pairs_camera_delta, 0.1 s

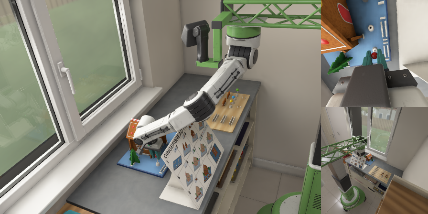R -20 248 1484, 20 73 65, 88 15 -44, 18. Base. Camera 1052, -11 -85 -52

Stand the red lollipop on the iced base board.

position x=+0 y=+5 z=+3 grip=-18 | base forward=+0 left=+0 turn_left=+0.0
